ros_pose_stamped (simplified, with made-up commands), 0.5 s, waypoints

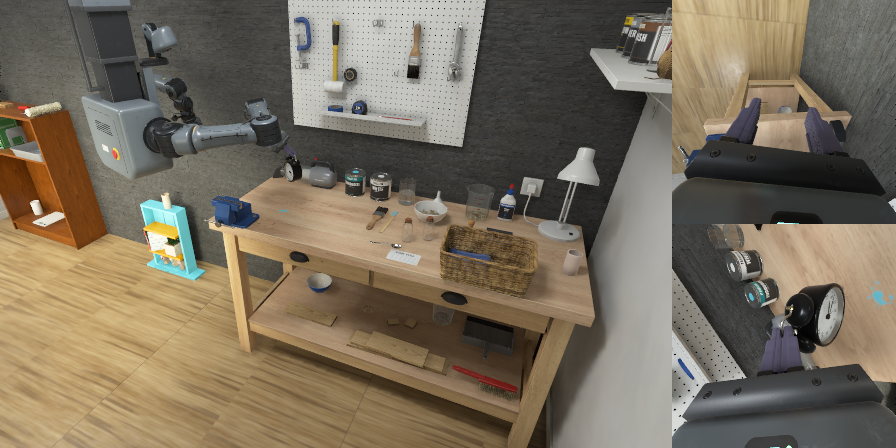R 563 -291 1174, 67 -17 -72, -70 18 -69, 3. L 404 232 1144, 20 0 -98, 97 17 19, 62. Base. Camera -632 -1607 1812, 65 57 -50, 66 -75 0
right_pose: {position: {x: 0.5633, y: -0.2912, z: 1.1736}, orientation: {x: -0.569, y: 0.732, z: -0.294, w: 0.232}}
right_gripper: {position: 0.0032}
left_pose: {position: {x: 0.4035, y: 0.2325, z: 1.1444}, orientation: {x: 0.640, y: 0.762, z: 0.064, w: 0.074}}
left_gripper: {position: 0.0624}
base: {forward: 0.0000, left: 0.0000, turn_left: 0.000}

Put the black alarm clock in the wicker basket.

right_pose: {position: {x: 0.5637, y: -0.2931, z: 1.1749}, orientation: {x: -0.569, y: 0.732, z: -0.295, w: 0.232}}
right_gripper: {position: 0.0000}
left_pose: {position: {x: 0.4040, y: 0.2305, z: 1.1441}, orientation: {x: 0.640, y: 0.762, z: 0.064, w: 0.075}}
base: {forward: 0.0447, left: -0.1185, turn_left: -0.053}
